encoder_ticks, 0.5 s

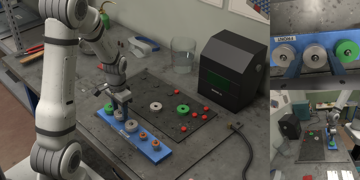R joints -21 18 132 0 30 27, 415 133 972, 0 0 -100, 12 99 0, 49. Torso joints 559. Base. Camera -208 -612 1823, 55 57 -61, 69 -72 -5
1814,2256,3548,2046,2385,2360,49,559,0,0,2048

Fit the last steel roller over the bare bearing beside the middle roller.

1814,2244,3546,2047,2400,2360,64,559,0,0,2048
